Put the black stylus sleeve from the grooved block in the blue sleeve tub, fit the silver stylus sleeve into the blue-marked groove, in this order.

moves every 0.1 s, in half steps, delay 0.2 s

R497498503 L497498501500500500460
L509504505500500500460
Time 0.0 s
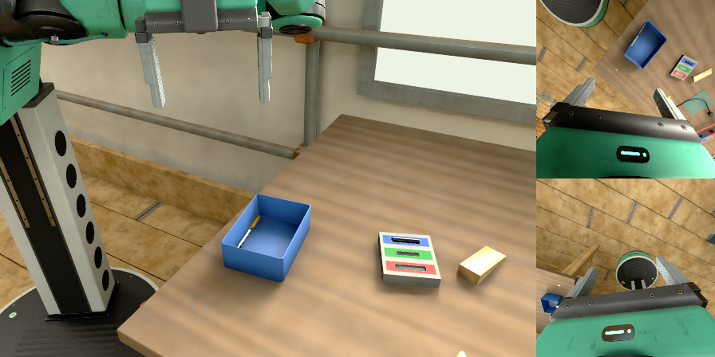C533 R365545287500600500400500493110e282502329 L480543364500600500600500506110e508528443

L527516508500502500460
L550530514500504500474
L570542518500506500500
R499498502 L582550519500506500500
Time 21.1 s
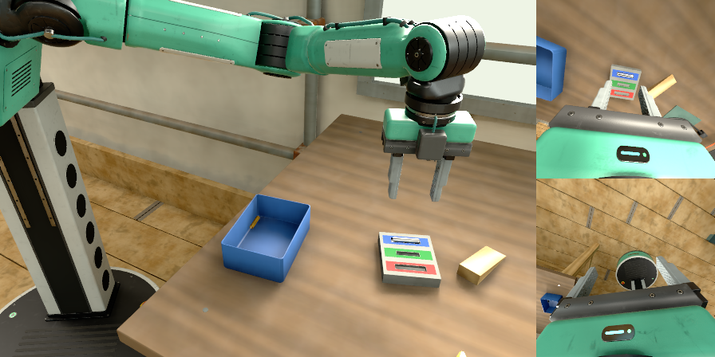C533 R365545287500600500400500493110e282502329 L550588378500600500599500485050e502553456

done
